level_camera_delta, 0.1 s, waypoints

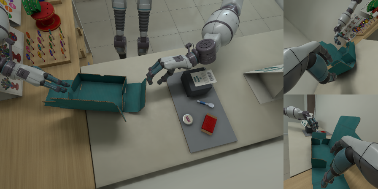R -358 704 366, 43 88 19, 79 -27 -55, 101, tips 21 -10 153, 30 112 155, 6 112 155. L 91 693 378, -50 78 -39, 80 59 15, 43, tips 21 -26 153, 30 -90 155, 6 -90 154. Base. Camera 1633, 4 92 40, 100 -4 0

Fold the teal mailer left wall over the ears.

R513496483483480509476t500512501i500486500m500486500 L500500500500500499501t500500500i500501500m500499500 B500500500
